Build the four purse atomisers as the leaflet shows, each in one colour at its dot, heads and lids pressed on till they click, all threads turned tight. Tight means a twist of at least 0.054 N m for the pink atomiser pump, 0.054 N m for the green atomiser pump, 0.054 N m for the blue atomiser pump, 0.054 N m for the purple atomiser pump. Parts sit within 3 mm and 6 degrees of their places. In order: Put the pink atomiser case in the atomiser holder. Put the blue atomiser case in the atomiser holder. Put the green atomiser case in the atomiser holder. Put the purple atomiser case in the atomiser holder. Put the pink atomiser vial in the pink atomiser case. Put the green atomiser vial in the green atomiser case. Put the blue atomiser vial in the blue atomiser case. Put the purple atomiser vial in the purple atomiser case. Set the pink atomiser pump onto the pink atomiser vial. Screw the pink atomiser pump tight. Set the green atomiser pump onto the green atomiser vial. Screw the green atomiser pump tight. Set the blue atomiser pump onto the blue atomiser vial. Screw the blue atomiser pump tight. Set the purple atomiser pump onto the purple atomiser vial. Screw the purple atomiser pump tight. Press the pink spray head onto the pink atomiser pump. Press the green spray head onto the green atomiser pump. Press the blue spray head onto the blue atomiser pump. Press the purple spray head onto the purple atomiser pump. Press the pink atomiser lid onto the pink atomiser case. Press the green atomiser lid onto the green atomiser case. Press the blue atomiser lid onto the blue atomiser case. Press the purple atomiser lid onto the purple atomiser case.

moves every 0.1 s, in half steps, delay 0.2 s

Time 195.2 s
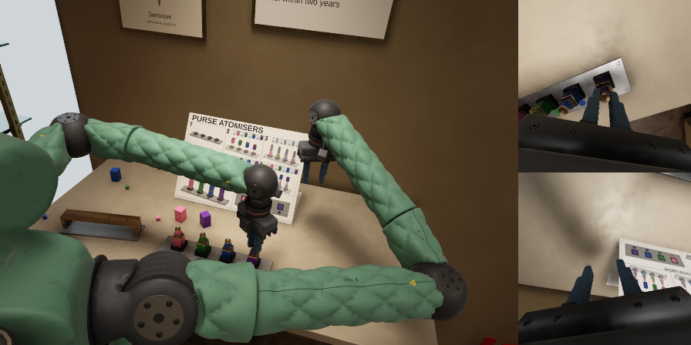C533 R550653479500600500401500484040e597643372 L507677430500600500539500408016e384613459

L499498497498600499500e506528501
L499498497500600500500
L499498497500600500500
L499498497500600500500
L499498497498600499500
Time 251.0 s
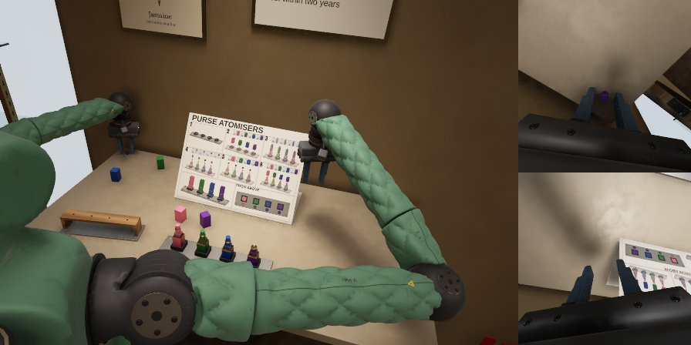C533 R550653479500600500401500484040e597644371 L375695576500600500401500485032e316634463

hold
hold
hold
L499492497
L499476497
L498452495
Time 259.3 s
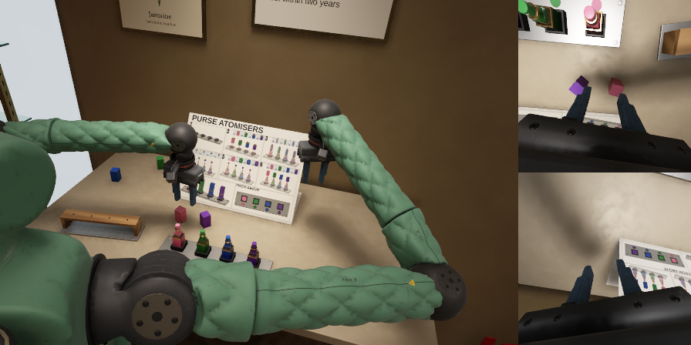C533 R550653479500600500401500484040e597643371 L451675474500600500410500544045e323625464

L493514501
L496504498
hold
L498498499
hold
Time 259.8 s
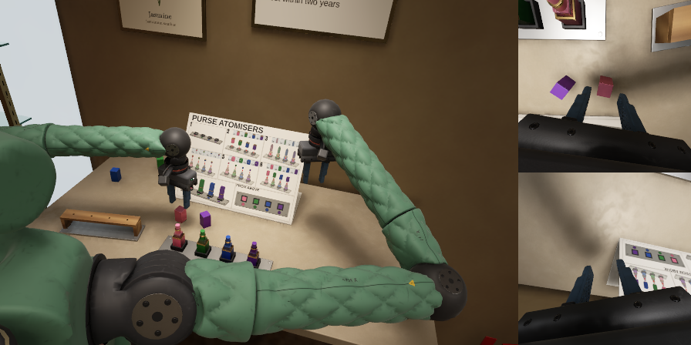C533 R550653479500600500401500484040e597643371 L447679477500600500412500547045e321627464

hold
L499512497
L499526497
L499532497
L498532499
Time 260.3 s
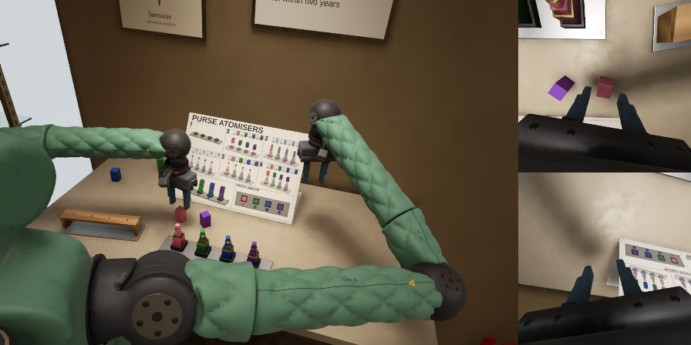C533 R550653479500600500401500484040e597643371 L448682477500600500411500547045e322629464

L498524499
L498514499
L499504497
L499500497
hold
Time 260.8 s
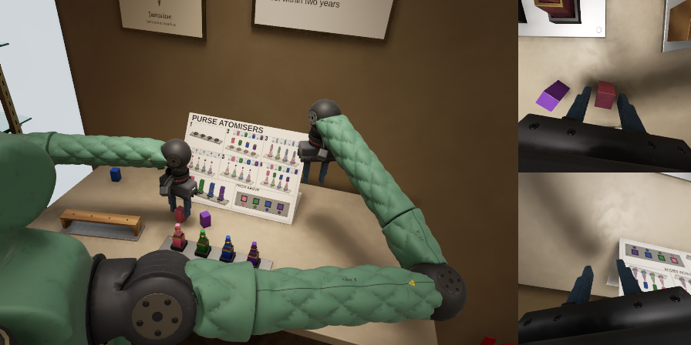C533 R550653479500600500401500484040e597643371 L448689477500600500411500547045e322632464

hold
L497496496500498500469
hold
hold
L498498499
hold
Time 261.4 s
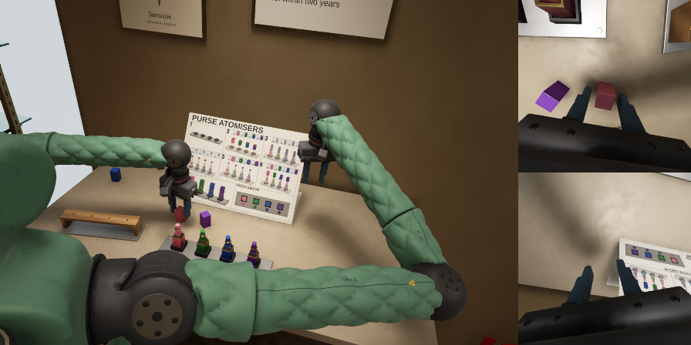C533 R550653479500600500401500484040e597643371 L448689477500600500411500546026e321632464

hold
L499494497
L499478497
L498456495
L500428482500498500500
L503410466500494500500
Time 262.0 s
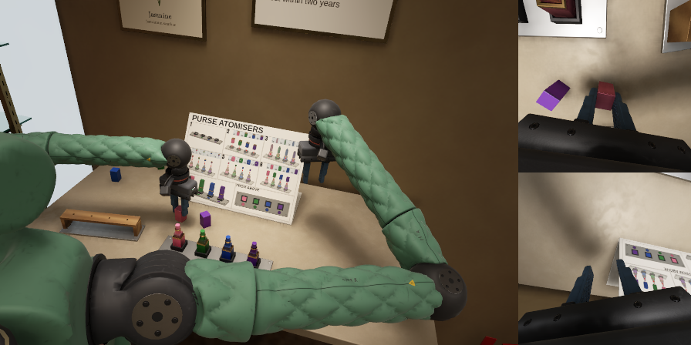C533 R550653479500600500401500484040e597643371 L447685477500600500411500546025e321630464

L506414443500490500500
L510428425500486500500
L511446414500484500500
L510462411499484502500
L508476419499486502500
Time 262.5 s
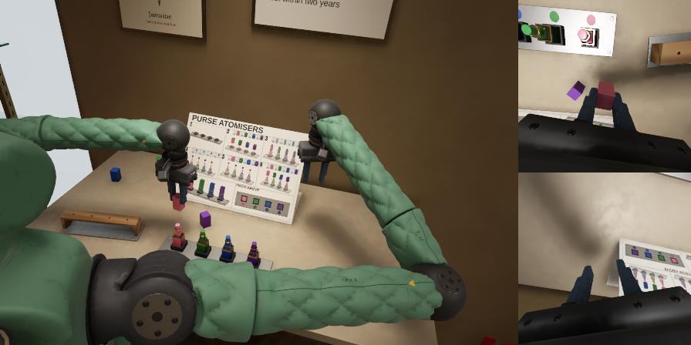C533 R550653479500600500401500484040e597643371 L450665461500600501407500536025e324619464

L506484434498488499500
L505494453498492499500
L502502468500494500500
L500504482
L499502493
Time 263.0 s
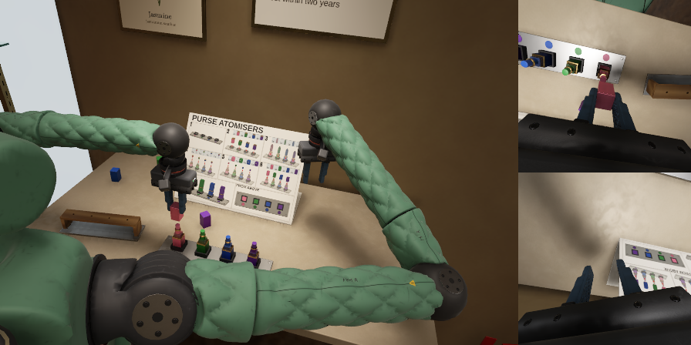C533 R550653479500600500401500484040e597643372 L452662446500600500404500527025e328616464

hold
hold
hold
L497506496
L497516496
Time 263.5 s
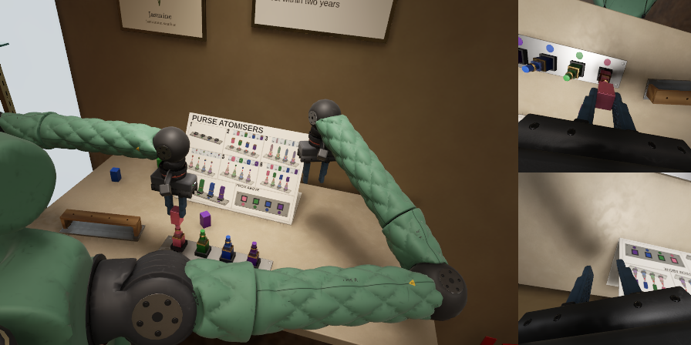C533 R550653479500600500401500484040e597643371 L452663445500600500404500526025e328616464

L498524499
L498528499
L497526496
L497522496
L499516497
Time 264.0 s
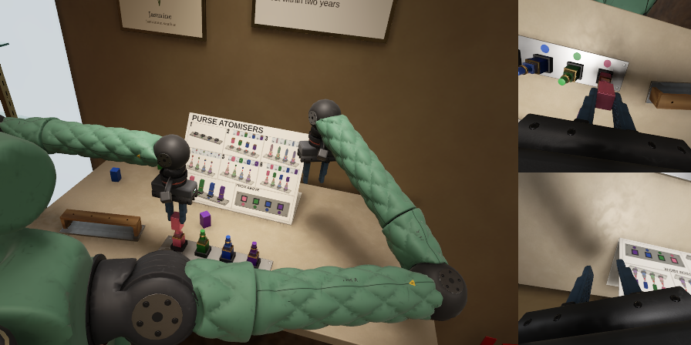C533 R550653479500600500401500484040e597643371 L452670445500600500404500526025e328620465

L499514497
L499514497
L499514497
L498514499
L498510499
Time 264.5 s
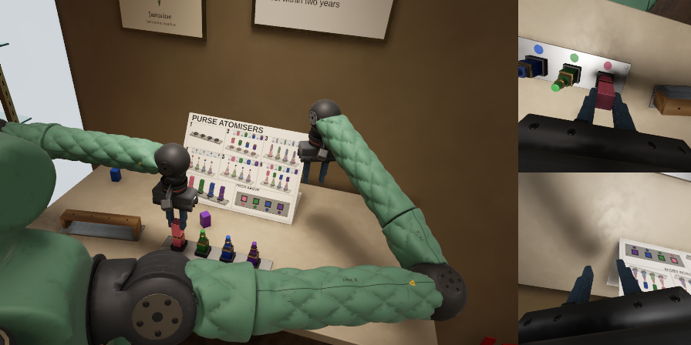C533 R550653479500600500401500484040e597643371 L452675445500600500404500526025e328623465

hold
L498508499
hold
hold
L496506498500500500520
hold
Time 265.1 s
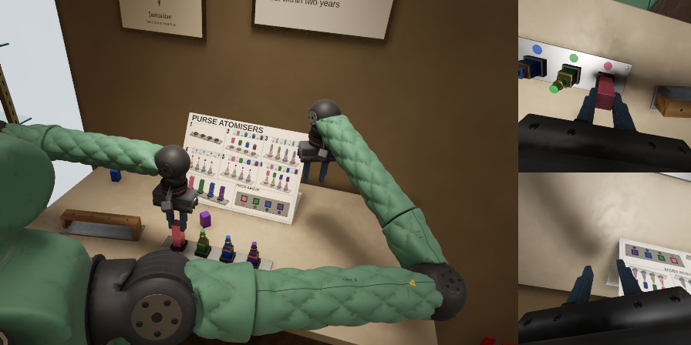C533 R550653479500600500401500484040e597643371 L452675445500600500404500526025e328624465

L498504499
L499494497
L498476495
L497458496
L496432504500498500500
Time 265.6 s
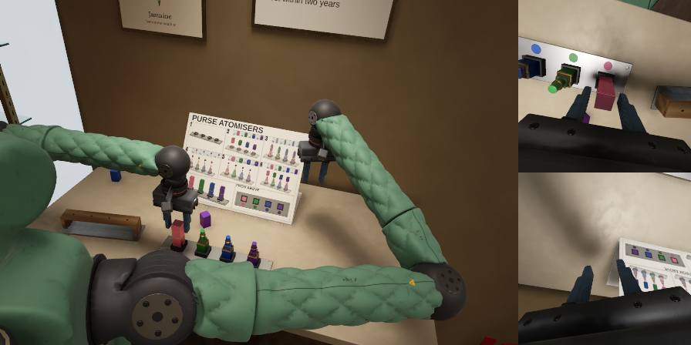C533 R550653480500600500401500484040e597643371 L452674445500600500404500526045e328623465

L493414514500496500500
L485418539500494500500
L474436565500490500500
L467466584500486500500
L465488594500484500500
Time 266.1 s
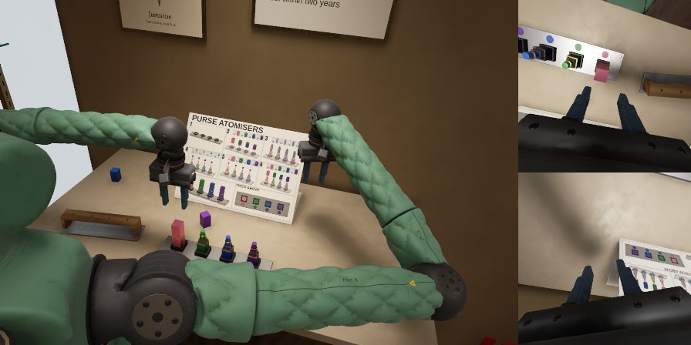C533 R550653479500600500401500484040e597643371 L449656454500600500402500521045e324613463

L467504595500484500500
L467508595503484499500
L465508594503484499500
L464508596500484500500
L465510594500486500500
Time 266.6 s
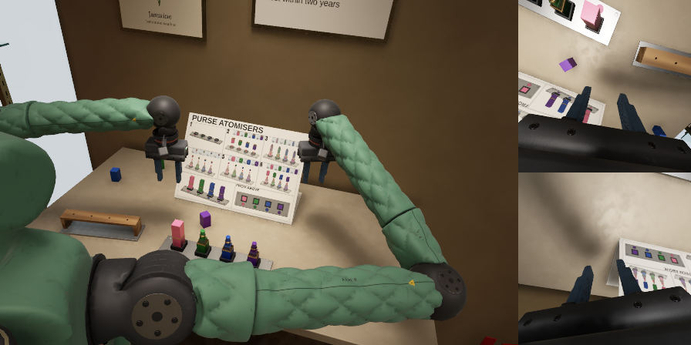C533 R550653479500600500401500484040e597643371 L440656481500600500400500506045e315615462

L465510594502484501500
L464508596502484501500
L466508597503484499500
L466508597503484499500
L464508596502484501500
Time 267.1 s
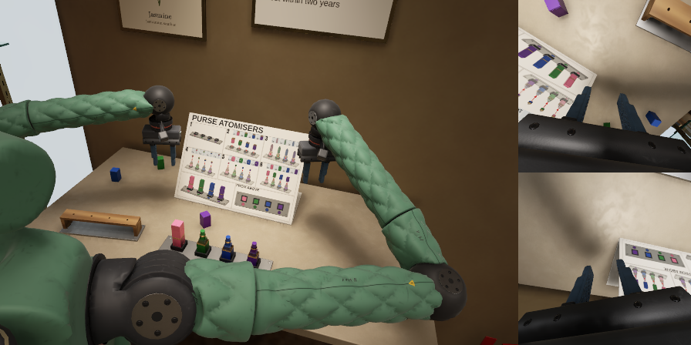C533 R550653479500600500401500484040e597643371 L429660511500600499401500490045e313617462

L465508594502484501500
L466510597503484499500
L467512595503486499500
L467516591502486501500
L470528583502486501500
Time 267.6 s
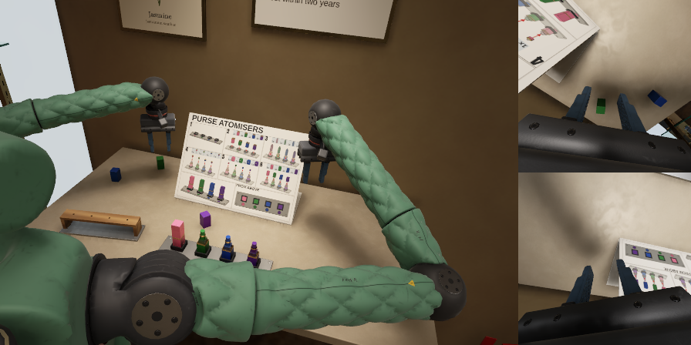C533 R550653479500600500401500484040e597643371 L421663535500600500403500477045e317619463

L474540570503488499500
L481548548503492499500
L488550530502494501500
L496542512
L499526502
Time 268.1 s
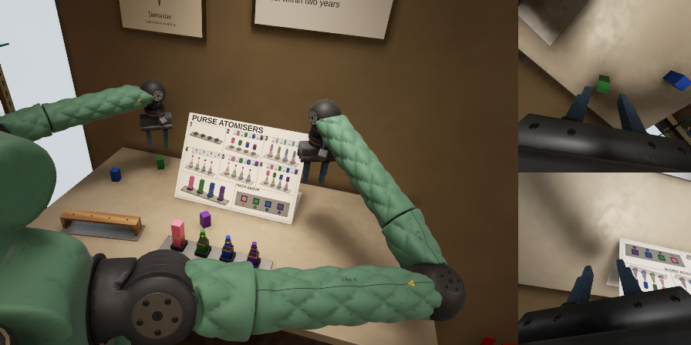C533 R550653479500600500401500484040e597644371 L414675553500600500406500467045e323625464

L499512497
L499506497
hold
hold
hold
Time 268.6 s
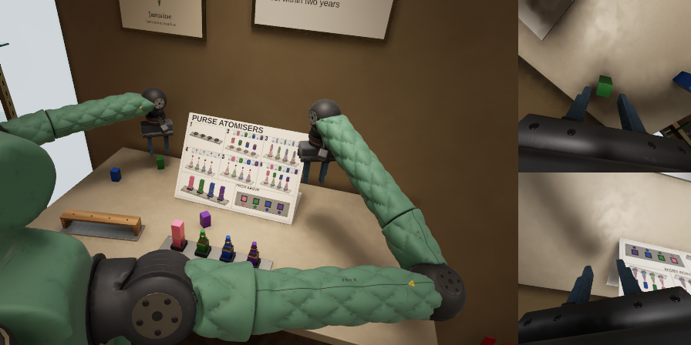C533 R550653479500600500401500484040e597644371 L414679553500600500406500467045e323627464

L497512496
L497526496
L499532497
L499530497
L499524497501502498500
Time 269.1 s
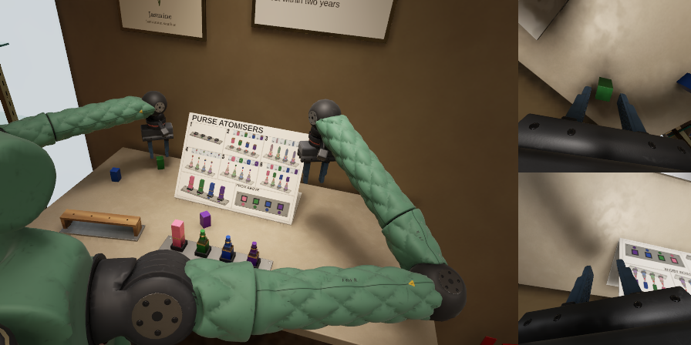C533 R550653479500600500401500484040e597644371 L414685553500600500406500467045e323630464

L499514497
L499504497
hold
hold
L499498497500500500469
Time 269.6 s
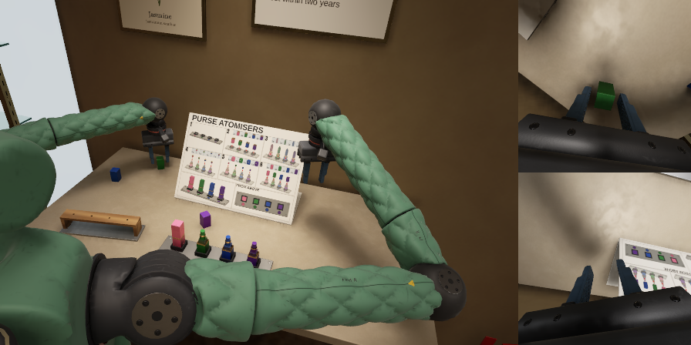C533 R550653479500600500401500484040e597644371 L414689553500600500405500467045e323632464

hold
L497496496
hold
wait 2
L499486497
L499466497
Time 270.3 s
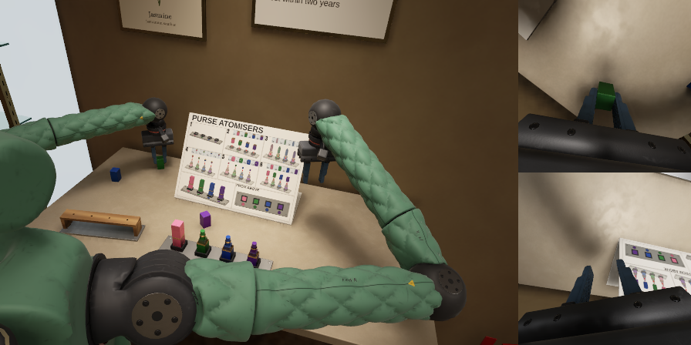C533 R550653479500600500401500484040e597644371 L414689553500600500405500467025e323632464

L499438497
L499410497
L503394490
L506392478500502500500
L516404459500506500500
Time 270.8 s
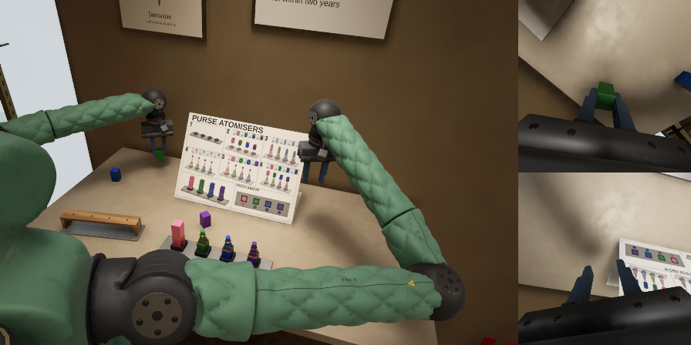C533 R550653479500600500401500484040e597644371 L415674553500600500405500467025e323622464

L526422437500510500500
L537446420497512501500
L542470409498514499500
L545488400498516499500
L546496398498514499500
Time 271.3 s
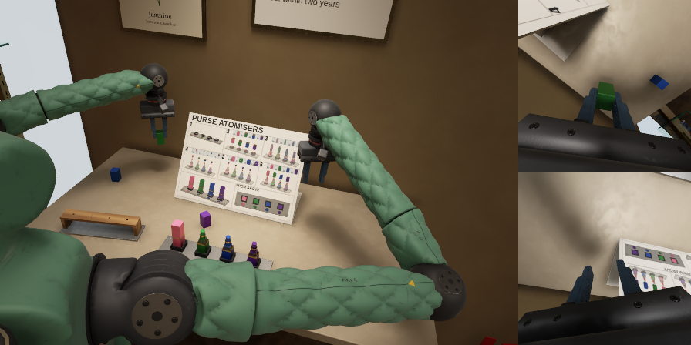C533 R550653479500600500401500484040e597644371 L422653538500600500403500475025e320614463

L547498400498514499500
L548498399500516500500
L545498400500514500500
L546498398498514499500
L548498399498516499500
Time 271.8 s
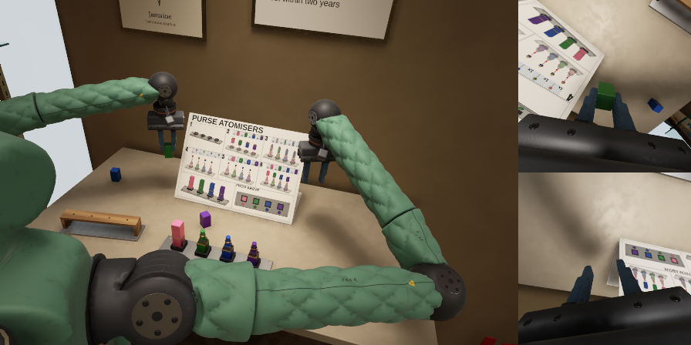C533 R550653479500600500401500484040e597643371 L436653509500600501400500490025e319613463

L547498400497516501500
L545498400499514502500e538498505
L545498400500514500500e542496505
L548496399498516499500
L548496399498516499500
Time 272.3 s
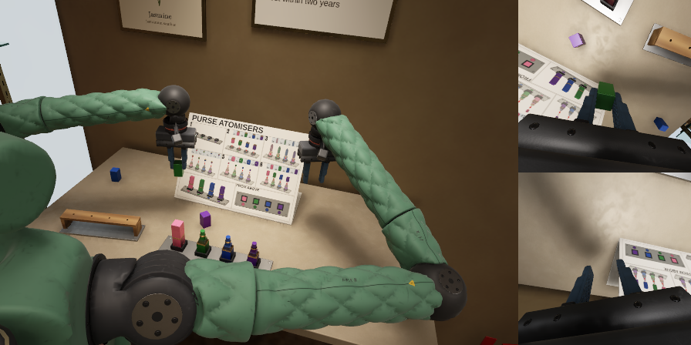C533 R550653479500600500401500484040e597643371 L448653484500600501400499503025e325612463

L545498400500514500500
L545498400500514500500
L545500404498514499500
L543506408498514499500
L534516421500512500500
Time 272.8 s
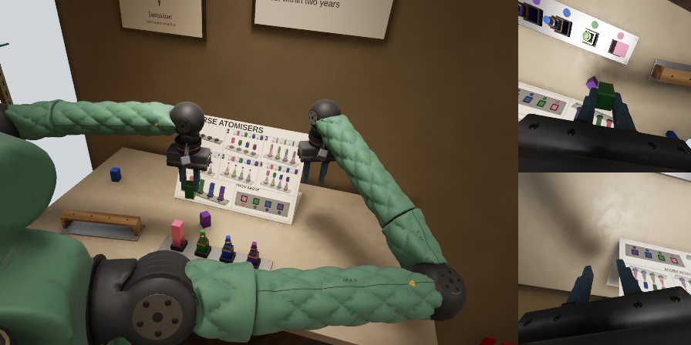C533 R550653479500600500401500484040e597643371 L462653457500600500402499517025e338611464

L527528435500510500500
L516532459
L508528479499502497500
L501520489
L498510495
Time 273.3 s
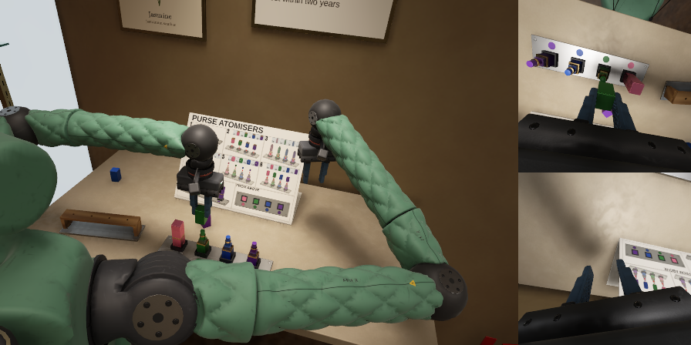C533 R550653479500600500401500484040e597643372 L470660441500600500403500526025e347615465

L499504497
hold
hold
hold
L496496498
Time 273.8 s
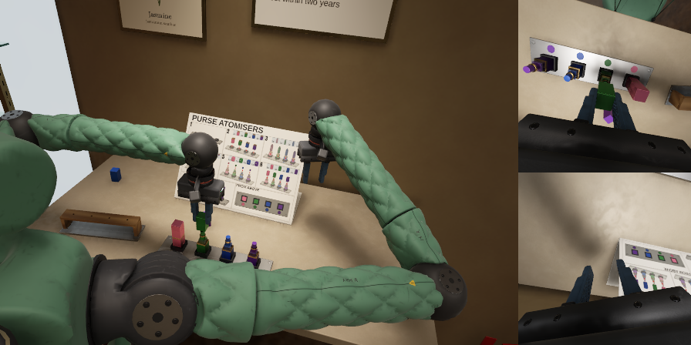C533 R550653479500600500401500484040e597643372 L470663440500600500403501526025e347616465

L496500498
L496510498502502501500
L496520498
L499526497
L499528497
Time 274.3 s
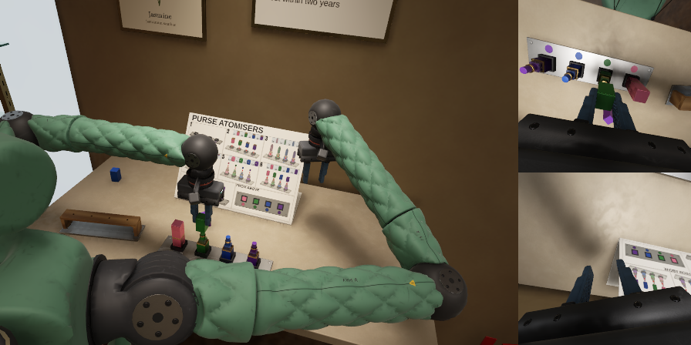C533 R550653479500600500401500484040e597643372 L470665440500600500404500527025e347617465

L498522499
L496518498
L497516496
L499516497
L499516497
